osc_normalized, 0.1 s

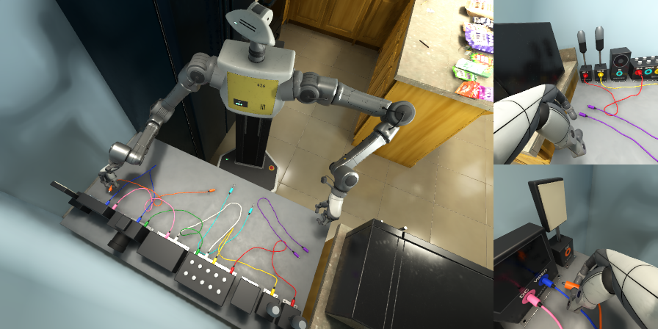R 560 -610 84, 51 19 -84, -1 -97 -23, 0, tips 18 43 121, 19 65 123, 7 48 68, -11 46 60. L 514 402 162, 10 -36 -93, -97 -26 0, 10, tips 17 -32 123, 18 -70 124, 7 -47 81, -11 -43 71. Base. Camera 892 105 1229, -47 -6 -88, -20 98 4

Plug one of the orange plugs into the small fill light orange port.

[-0.003, -0.155, -0.027, 0.010, 0.001, -0.088, 1.00, 0.000, 0.000, 0.000, 0.000, 0.000, 0.000, 0.000, 0.000, 0.000, 0.000, 0.000, 0.000, 0.000, -0.002, 0.001, 0.000, 0.000, 0.000, 0.79, 0.000, 0.000, 0.000, 0.000, 0.000, 0.000, 0.000, 0.000, 0.000, 0.000, 0.000, 0.000, 0.000, 0.000, 0.000]
